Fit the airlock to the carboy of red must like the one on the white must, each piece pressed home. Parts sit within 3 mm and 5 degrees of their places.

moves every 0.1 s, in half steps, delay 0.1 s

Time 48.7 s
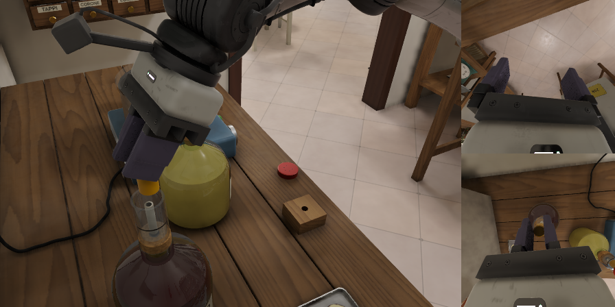C538 R476563326453583471448500586021e555530397 L606554294497600503503497600094e683532275

hold
hold
R500500500
R500504500
R501510498
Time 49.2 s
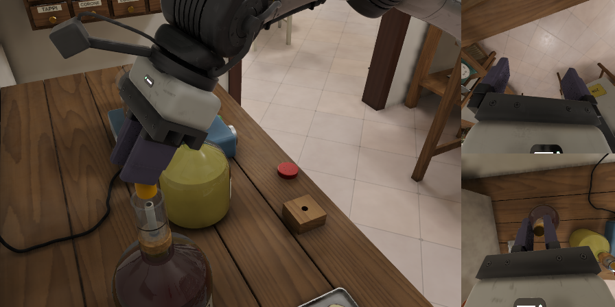C538 R475564325452583471448500586021e555530397 L606554294497600503503497600094e683532275

R500516500e494510508
R500518500
R500518500
R500518500
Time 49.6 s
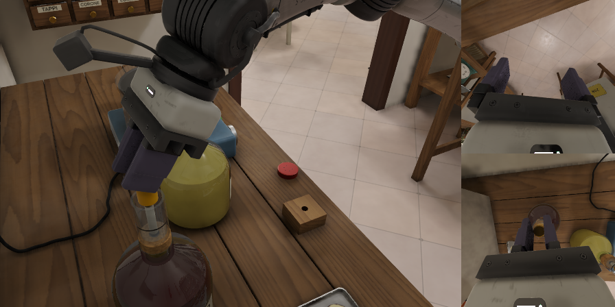C538 R475567325452583471448500586021e554532398 L606554294497600503503497600094e683532275

R500520500
R500518500
R500512500
hold
